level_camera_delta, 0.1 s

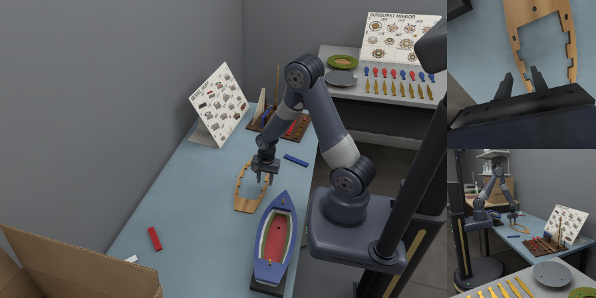R 133 1000 983, 0 100 0, -95 0 33, 40. Base. Camera 1788, -3 64 77, 100 4 0

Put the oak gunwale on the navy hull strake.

R500509500 B500500500
